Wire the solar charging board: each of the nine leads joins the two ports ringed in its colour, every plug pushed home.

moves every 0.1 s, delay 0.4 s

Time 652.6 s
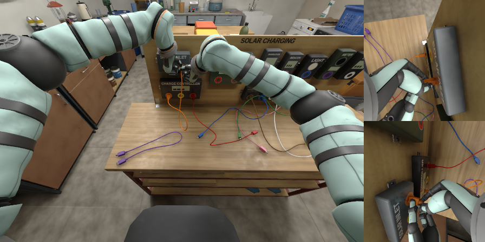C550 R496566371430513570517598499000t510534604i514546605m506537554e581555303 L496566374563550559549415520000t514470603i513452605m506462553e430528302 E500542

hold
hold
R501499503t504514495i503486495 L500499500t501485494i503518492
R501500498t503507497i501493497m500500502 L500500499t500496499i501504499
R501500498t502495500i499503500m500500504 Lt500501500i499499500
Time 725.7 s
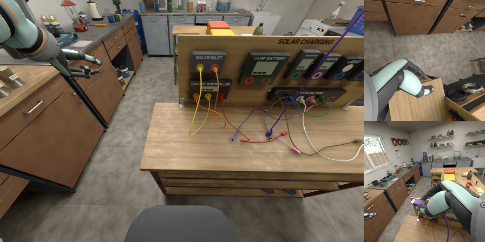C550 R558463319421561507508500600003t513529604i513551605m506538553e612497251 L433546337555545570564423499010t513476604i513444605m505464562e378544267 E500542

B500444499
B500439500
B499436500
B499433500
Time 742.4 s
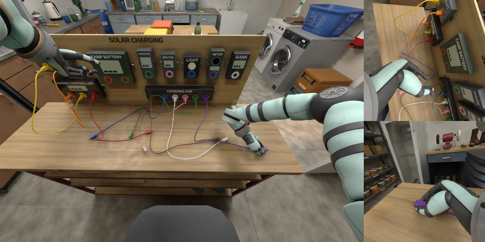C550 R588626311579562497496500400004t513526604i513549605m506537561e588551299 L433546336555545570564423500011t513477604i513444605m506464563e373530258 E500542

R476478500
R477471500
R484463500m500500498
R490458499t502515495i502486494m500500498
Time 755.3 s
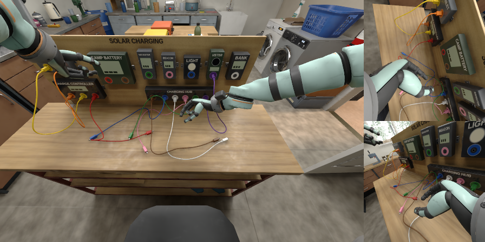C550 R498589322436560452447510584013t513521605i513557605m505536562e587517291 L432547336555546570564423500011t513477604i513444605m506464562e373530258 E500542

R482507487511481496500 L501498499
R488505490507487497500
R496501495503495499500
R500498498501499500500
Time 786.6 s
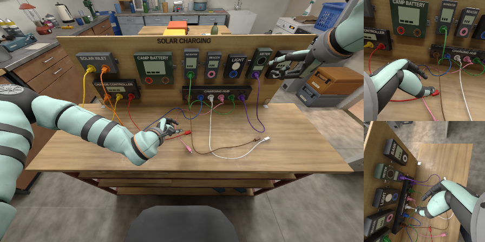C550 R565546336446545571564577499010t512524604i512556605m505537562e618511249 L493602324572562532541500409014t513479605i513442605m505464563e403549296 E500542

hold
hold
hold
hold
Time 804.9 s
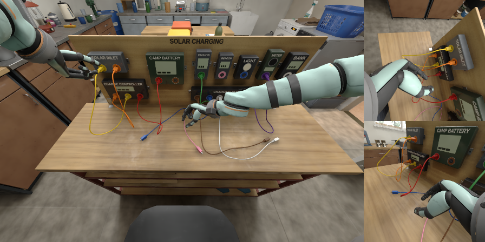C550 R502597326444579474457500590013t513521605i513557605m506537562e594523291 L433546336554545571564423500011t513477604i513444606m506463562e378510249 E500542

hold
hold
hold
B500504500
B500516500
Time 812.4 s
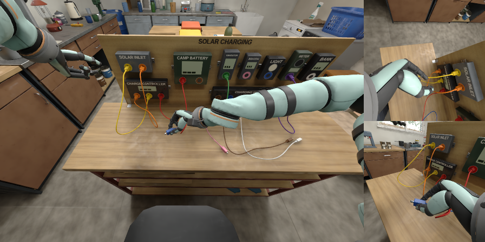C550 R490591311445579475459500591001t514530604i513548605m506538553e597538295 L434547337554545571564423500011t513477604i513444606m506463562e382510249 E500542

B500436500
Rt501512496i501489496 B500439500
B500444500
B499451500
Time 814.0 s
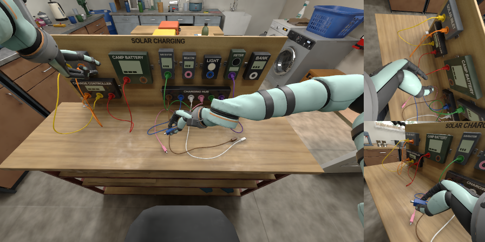C550 R489591311444579475459500591002t514529604i513549605m506538552e595538295 L433547337554545571564423500011t513477604i513444606m506463562e379510249 E500542

hold
hold
hold
hold
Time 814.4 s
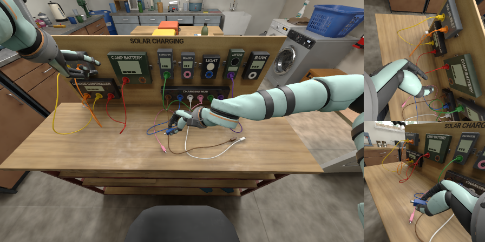C550 R488591311444579475459500591002t514529604i513549605m506538552e594538295 L433546337554545571564424500011t513477604i513444606m506463562e378510249 E500542

hold
hold
hold
R510493507494511503500 Lt500501501i500499500
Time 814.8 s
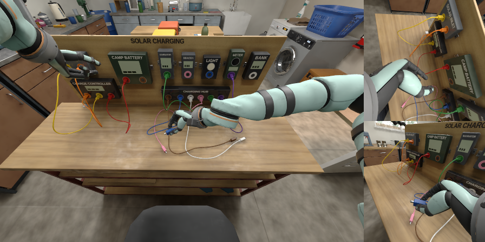C550 R488591311444579475459500591002t514529604i513549605m506538552e594538295 L433546337554545571564424500011t513477604i513444606m506463562e378510249 E500542

R519487515487521506500
R523486518485525507500
R522486518485525507500
R522486518485525506500
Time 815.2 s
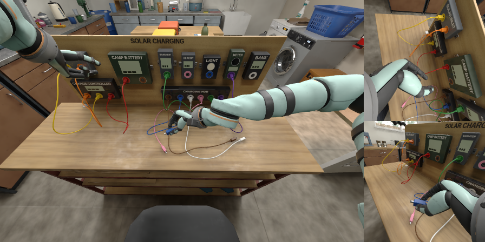C550 R489591312443578475461501592002t514529604i513549605m506538552e596538294 L433546337554545571564423500011t513477604i513444606m506463562e378510249 E500542

R521485518485525506500t501513495i502488495
R520485518485525507500t501516494i503485494
R521486517485525507500t501513496i502488496e506493493 L504499500
R521486517485525506500t501515495i503485494 L523503504500500496500
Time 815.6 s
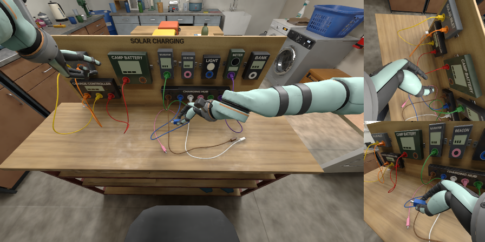C550 R497585320427566482495521598002t514529604i513549605m506538552e602538289 L433546337554545571564424500012t512478605i513443606m506463563e378510249 E500542

R521485517485525506500t501517493i502483492 L543507509500500492500
R521485518486525507500t502520492i503480491 L552509511500500491500
R521486518486524507500t502522490i503478489 L554510511500500491500e529485532
R520485517485524506500t503525489i505476488 L554510511500500491500e531487532
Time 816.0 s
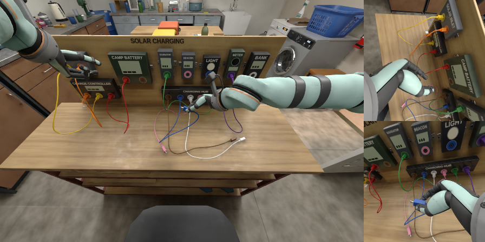C550 R505579328418557496524541588002t514529604i514549605m506538552e605536287 L433546337554545571564423500012t512478605i513443606m506463563e379510249 E500542

R519484516485525506500 L553509511500501491500e533491532
R518484516485525506500t502524489 L552509510500501490500
R518484517485525506500 L552509511501500490500
R518484517485525506500 L553510511501500490500
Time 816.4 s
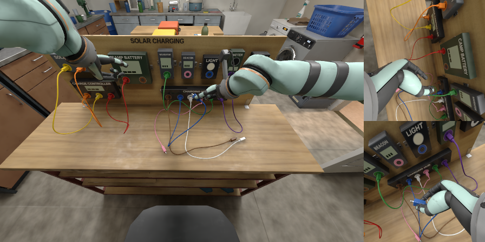C550 R515573338415549517549565558001t514530604i514548605m506538552e607532284 L456551343559538571553415500012t512478605i513443606m506463563e392503265 E500542

R518486517485525507500 L553510511500501490500e538504528
R516489517485525507500 L553510511500501490500
R514495517487523506500 L553509511501500491500
R510510522492514503500 L551509511501500491500
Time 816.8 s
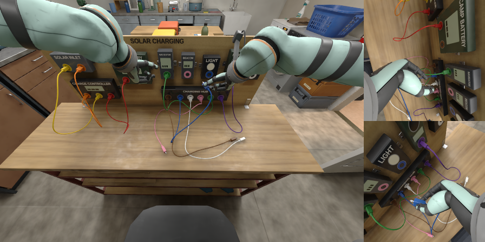C550 R522567346420548535558578524001t514530604i513548605m506538552e605530285 L477555347564530571543410500012t512478605i513443606m506463563e403501275 E500542

R507523527497506501500 L549508510500500490500
R503523524 L539507508500500492500
R500517517 L528505505501500494500
R499509510 L516502502501500496500
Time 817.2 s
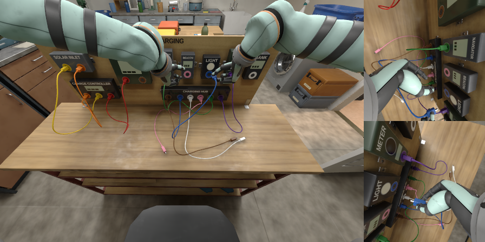C550 R530563354431550552551585485001t514530604i513548605m506538552e602528287 L500560353568522571530405500012t512478605i513443606m506463563e420504287 E500542

R499503504t501517493i504482492 L507499500e509503503
Rt500510497i502489496 L502498498
L500498498
R499499499
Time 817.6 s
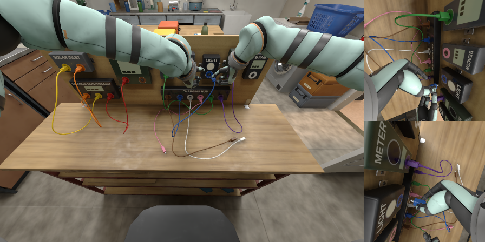C550 R531573365433551554549585480001t514530604i513548605m506538552e597534291 L518564357569513571519402500012t512478605i513443606m506463563e433510293 E500542

hold
hold
hold
hold
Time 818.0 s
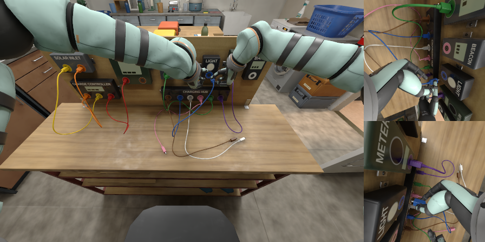C550 R532574366433551554549585480002t514529604i513548605m506538552e597534292 L520564358570513571518402500012t512478605i513443606m506463563e435510294 E500542

hold
hold
R498498499 L498499499
hold
hold
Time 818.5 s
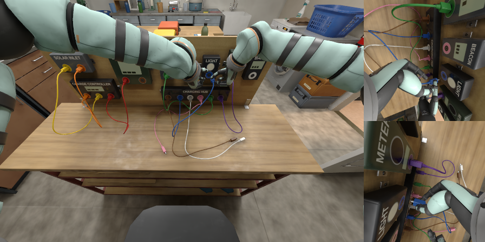C550 R532574366433551554549585480002t514529605i514548605m506538552e597534292 L520564358570513571518402500012t512478605i513443606m506463563e435510294 E500542

L499498498
hold
R498498501501499500500 L500500501
R494499505504497500500 L503503506
R493500507505497500500 L504506510
R496499506 L504507511
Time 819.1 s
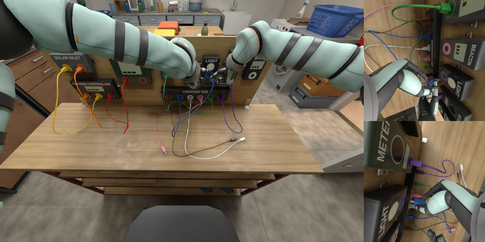C550 R531574366433551554549585480002t514529605i514548605m506538552e597534292 L520564358570513571518402500012t512478605i513443606m506463563e434510294 E500542

R499499504501500500500 L504508509
R499498503 L503509505
R499498504 L501511502
R499498504 L499513500
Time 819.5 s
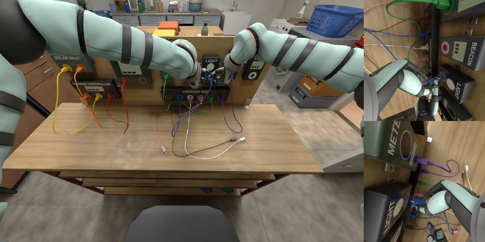C550 R529574369432549554550586486002t514529605i514548605m506538552e596535293 L521566361570513571518402500012t512478605i513443606m506463563e436512295 E500542

R499498504 L499510499
Rt501513495i502488495 L499505499
Rt502515495i503485494
R499498501t502517493i503482492
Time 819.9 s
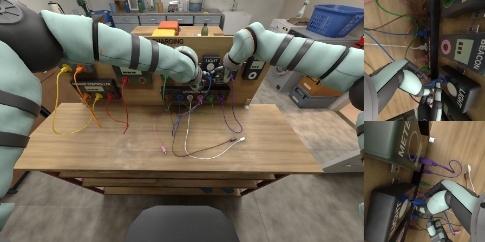C550 R529574372432548555549586486002t513529604i514549605m506538552e594536294 L522572364570513571518402500012t512478605i513443606m506463563e439517298 E500542

Rt503519492i504479490
Rt504520491i502477488
Rt505521490i500474486
hold
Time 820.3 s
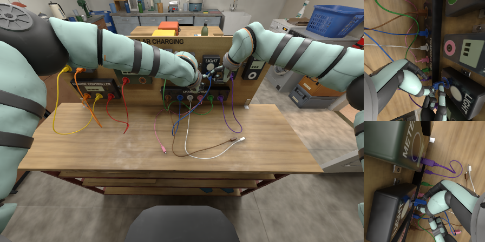C550 R529574372432548555550586486000t512531604i516549605m506538552e593536295 L522574364570513571518402500012t512478605i513443606m506463563e439519299 E500542

Rt507523490i505476488
hold
L500498499t500496500i500503500
L505500501t500493500i500506500
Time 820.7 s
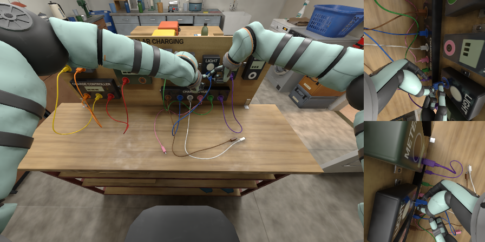C550 R529574373432548555549586486000t511531604i513549605m506538552e593536294 L522574364570513571518402500012t512478605i513443606m506463563e439518298 E500542

L512501504
L516502506t500494500i501506500
L516502506t500494500i501506500
L509501503t500494500i501506500
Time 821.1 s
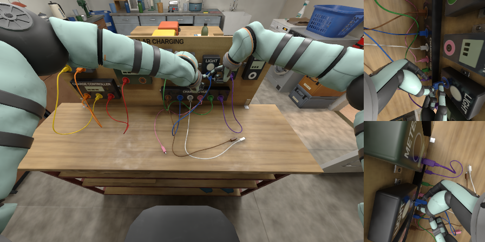C550 R529574373432548555550586486000t511530604i513549605m506538552e593536295 L523574365570513571518402500009t513475605i513445606m506463563e440519299 E500542

Lt500500499i501506500
Rt508523490 Li501506499
Li501506498
Li501506498
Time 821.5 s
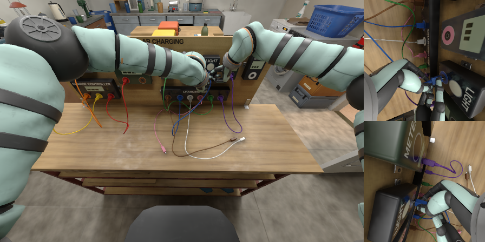C550 R529574373432548555549586486000t511530604i513549605m506538552e593536295 L529575367570513571518402500000t512470605i513451606m506463563e445522300 E500542

Lt501497499i500502499
R499499501 L499498500t501492498i501506498m500500498
L498497501m500500497
R499498501 L497497503
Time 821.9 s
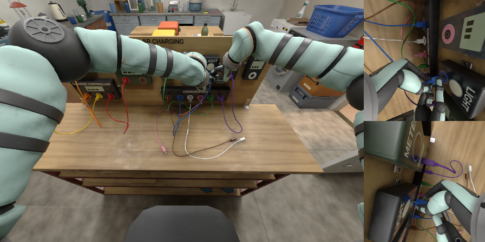C550 R529574373432548555550586486000t512530604i513548605m506538552e593536295 L530575367570513571518402500000t512470604i514458605m506463563e446522300 E500542

R499498502 L497497505m500500497
L497498507t501493498i501507497m500500497
R500499502 L498498508t501491497i501509496
R500499503 L498498510t502489496i502511495m500500497
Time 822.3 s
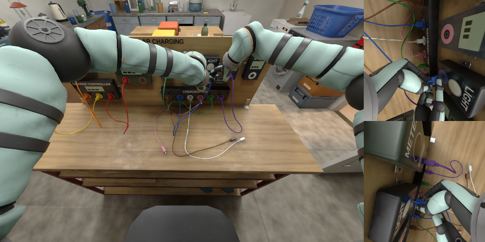C550 R529574373432548555549586486000t513530604i513548605m506538552e593536295 L529575368570513571518402500000t513468604i515458605m506463560e446522300 E500542

R500499503 L498499511t502488496i502512495
Lt504487496i503514494m500500498
L497499509t504487495i500515493m500500498
Rt504525488 Lm500500498
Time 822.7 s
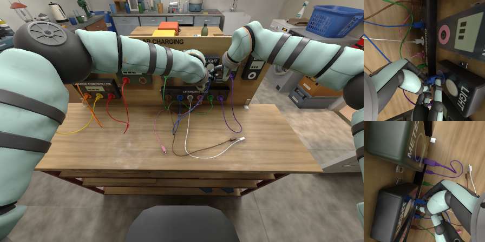C550 R529574374432548555550586486001t515530604i513548605m506538552e592536297 L529574370570513570518402500000t510467603i514458605m506463557e446524301 E500542

hold
hold
hold
L497499498t505490497i501511495m500499500e499493497
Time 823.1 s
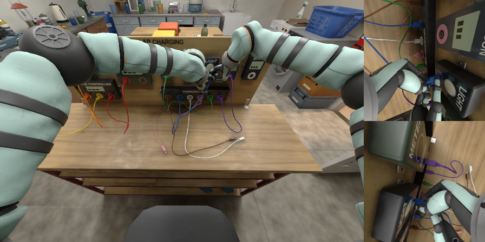C550 R529573375432548555550586486001t515529604i513548605m506538552e591536297 L529574371570513570518402500000t508466603i515460605m506463554e446525302 E500542

L497499490t505499500i500501499m500500503e499488496
L498499491t503509501i498489500m500501506e498492497
R500498501 L498497493t503513502i498484501m499501507e497497499
Lt503513502i498485501m499500507e499498499
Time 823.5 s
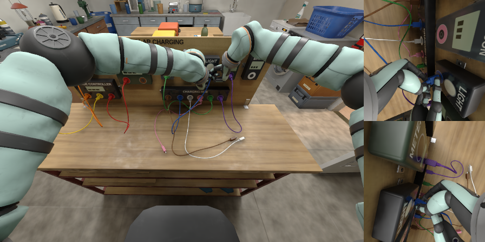C550 R529573375431548555549586486001t515529604i513548605m506538552e591536297 L529574371570513570518402500000t509466603i515460605m506463554e446525302 E500542

Lt501508501m499499506
L497499500t500505500i499497500
L496498500t499504500
Lt499501500
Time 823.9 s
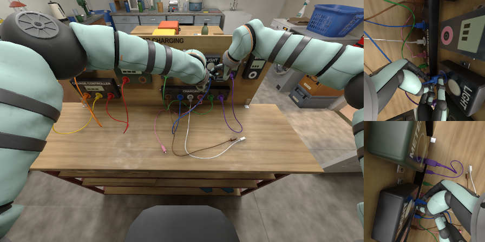C550 R529573374432548555550586486000t514530604i513548605m506538552e592535296 L529574367570512571518402500008t513475604i514446605m505464561e446521299 E500542

Lt499499500m500500499
hold
Lm500500498
hold
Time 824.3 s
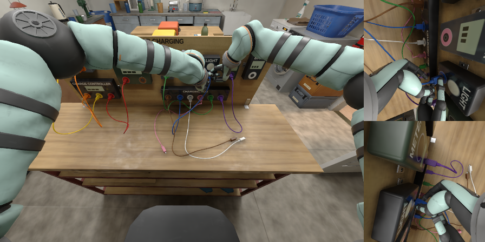C550 R529573374432548555550586486000t514530604i513548605m506538552e592536296 L528574367570512571518402500014t513480604i513443606m505463564e445520299 E500542

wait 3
L500500500
hold
hold
L499499500
hold
L499499500t500497500i500503500
L499497501t500495500i500505500
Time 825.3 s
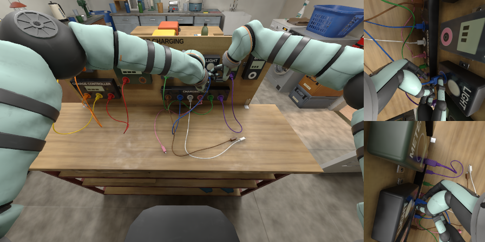C550 R529573374432548555550586486000t514530604i513548605m506538552e592535296 L528574368570513571518402500013t513479604i513443605m505463562e446520299 E500542

L499496502i500505500
Lt500496500i500506500
Lt500496500i500506500
Lt500496500i501506500
Lt500496500i501506500
Lt500495500i501506499
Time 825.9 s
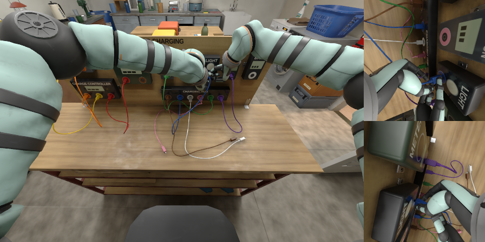C550 R529573374432548555550586486000t514530604i513548605m506538552e592535296 L528573368570513571518402500007t513475604i513447606m505463562e446521299 E500542

Lt500495500i501506499
Rt505524489 Lt500497500i500502499
Lt500495498i501507498
L500501500t501490496i502513495m500500497
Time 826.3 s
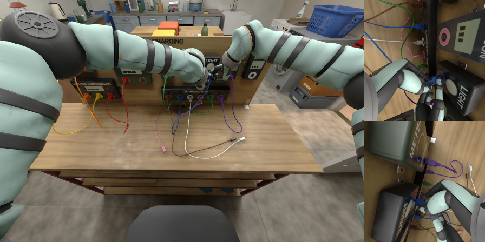C550 R529573374432548555550586486000t514530604i513548605m506538552e592535296 L528573368570513571518402500000t513471605i514453606m505463562e446521299 E500542

L501503501t501487495i503515494
L501503503
L500502504m501500497
L499500506t502487496i502511495
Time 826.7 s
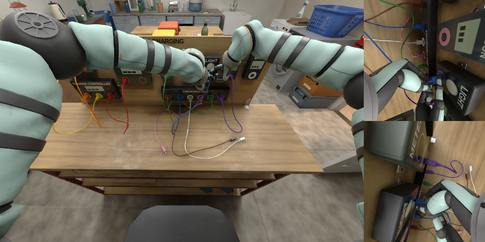C550 R529573374432548555549586486001t514530604i513548605m506538552e592535296 L528573368570513571518402500000t513469605i514456606m505463562e446521300 E500542

L498499507t503485495i503513494m500500497
L498499509t504484494i503513493
L499499511m500500498
L498499512m500500498
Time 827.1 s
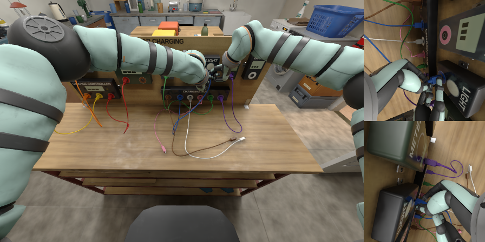C550 R529573374432548555550586486001t514530604i513548605m506538552e592536296 L529574369570513571518402500000t511467604i515461604m505463559e446522300 E500542

L498499514m500500498
Lm500500498
Rt502524489 Li502511495m500499498
hold
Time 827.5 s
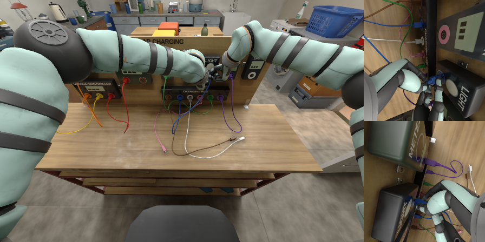C550 R529573375432548555550586486001t515530604i513548605m506538552e591536297 L529574371570513570518402500000t509467604i515462604m505463556e447524302 E500542

hold
Lt506483494i503512494
Lt506482494
Li502511494
